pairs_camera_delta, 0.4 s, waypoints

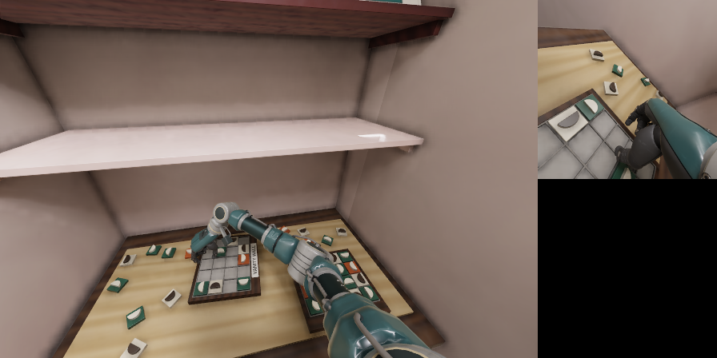R -243 308 693, -1 85 53, -94 18 -31, 25, tips 15 19 124, 15 75 125, 6 43 70, -10 40 61, -22 40 55. Base. Camera 692, 0 -87 -49

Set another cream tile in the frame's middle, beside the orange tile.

position x=-74 y=+67 z=-119 rotation rx=-1.2 ry=-22.6 rz=-13.6 grip=+1 thumb thumb_x=+0 thumb_y=-1 thumb_z=+0 index index_x=+0 index_y=+0 index_z=+0 middle middle_x=+0 middle_y=+1 middle_z=+5 ring ring_x=+0 ring_y=+0 ring_z=+4 little little_x=+0 little_y=+0 little_z=+4 | base forward=+0 left=+0 turn_left=+0.0
